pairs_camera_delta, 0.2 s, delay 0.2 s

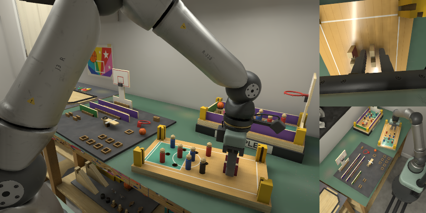R 192 165 529, -1 94 33, -41 30 -86, 26. Base. Camera 1221, 1 -94 -33

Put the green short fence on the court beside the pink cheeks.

position x=-1 y=-15 z=-5 rotation rx=+0.0 ry=-0.2 rz=-0.1
